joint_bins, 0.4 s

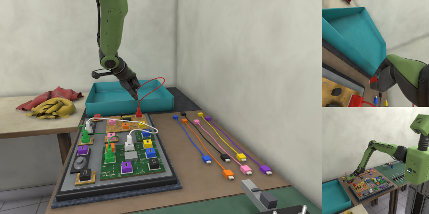R joints -54 93 97 -37 90, 359 -600 111, -7 -43 -90, 96 -26 5, 7, tips 14 31 125, 15 62 126, 7 45 63, -10 43 56. Torso joints 771. Base. Camera -525 -491 359, 92 -23 -32, -25 -97 -1

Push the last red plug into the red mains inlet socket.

128 128 94 173 173 0 128 127 129 128 129 129 128 128 128 128 128 128 127 128 128 128
